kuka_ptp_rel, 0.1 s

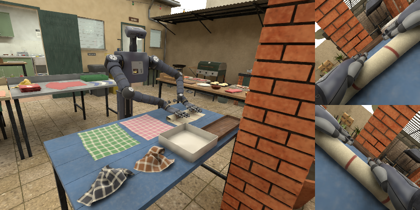R joints 53 5 -100 77 -15 -63 99, 562 111 -13, 45 11 -89, 86 21 46, 31, tips 55 103 76, 26 143 96, 4 153 102, -18 145 98, -40 121 88. L joints 37 60 -79 98 -33 -32 108, 557 289 -12, 46 -7 -89, -88 12 -46, 31, tips 55 -103 77, 27 -144 97, 4 -153 102, -17 -145 97, -40 -123 85. Torso joints 723. Base. Camera 1330 -852 529, -70 64 -32, 67 74 4

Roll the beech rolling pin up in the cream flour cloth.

R: PTP_REL {A1 0.20, A2 -0.23, A3 0.33, A4 -1.06, A5 0.24, A6 0.94, A7 -0.19}
R: GRIP(30.3)
L: PTP_REL {A1 0.48, A2 -0.69, A3 0.02, A4 -1.04, A5 0.39, A6 0.34, A7 -0.55}
